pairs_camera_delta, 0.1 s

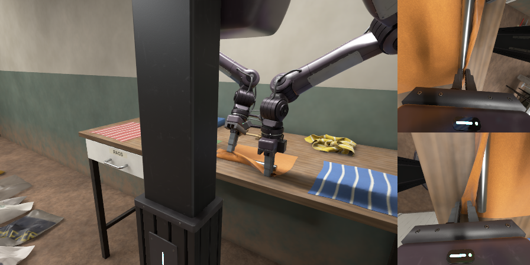R 230 128 767, 0 96 28, 55 -24 80, 16. L 122 65 888, -27 96 -12, -49 -24 -84, 7. Base. Camera 1202, 0 -96 -28

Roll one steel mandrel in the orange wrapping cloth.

R: position x=+3 y=+2 z=+2 rotation rx=-0.1 ry=-0.1 rz=+0.5 grip=-4 | L: position x=+0 y=+0 z=+0 grip=-1 | base forward=+0 left=+0 turn_left=+0.0
